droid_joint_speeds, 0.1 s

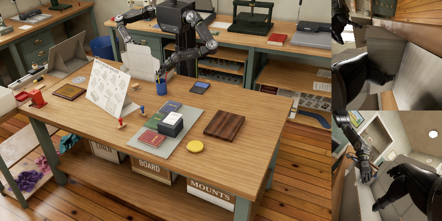R joints 71 57 -97 115 7 6 61, 463 -39 138, 24 60 -77, 28 71 64, 81, tips 13 -10 103, 18 89 104, 3 89 105, -10 89 102, -23 85 87. L joints 30 56 -57 113 45 -28 -41, 499 149 24, 66 2 -75, -10 99 -6, 0, tips 13 -32 104, 18 -41 105, 4 -42 104, -11 -41 102, -22 -41 91. Torso joints 770. Base. Camera 2039 1520 1155, -62 -53 -58, -61 79 -7

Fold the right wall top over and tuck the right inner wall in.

[1.39, -0.13, -1.31, -0.43, -0.25, 0.61, 0.67, 0.20, 0.000, 0.051, 0.002, 0.000, -0.042, 0.002, 0.000, -0.028, 0.000, 0.001, -0.037, 0.001, 0.003, -0.044, 0.014, 0.00, 0.00, 0.00, 0.00, 0.00, 0.00, 0.00, 1.00, 0.000, 0.000, 0.000, 0.000, 0.000, 0.000, 0.000, 0.000, 0.000, 0.000, 0.000, 0.000, 0.000, 0.000, 0.000, -0.002, 0.000, 0.000, 0.00]
